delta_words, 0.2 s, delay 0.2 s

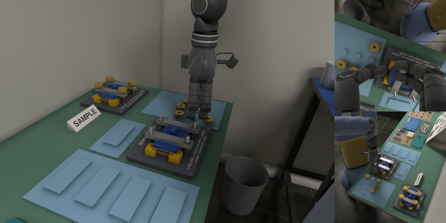R 89 290 509, 0 100 -1, -9 -1 -100, 16, tips 0 -20 158, 15 19 160, -15 19 160. Camera 1157, 2 50 87, 100 -4 0

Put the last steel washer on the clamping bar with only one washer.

R right 12 down 28 away 55 cw 16 open 1t500500500i500500500m500499500
